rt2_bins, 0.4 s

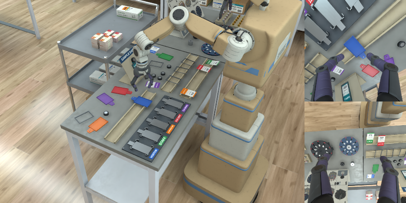R 325 -330 320, 0 1 -100, 0 100 1, 126, tips 0 -74 146, 0 74 147. L 453 386 130, -1 0 -100, 55 84 0, 58, tips 0 38 146, 0 -37 147. Base. Camera -354 1448 1204, 43 -61 -66, -82 -57 0

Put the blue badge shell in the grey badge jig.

0 128 128 128 128 128 128 0 128 128 128 128 128 128 134 122 95 128 127 222 138 128 128 128 128 128 128 128 128 128
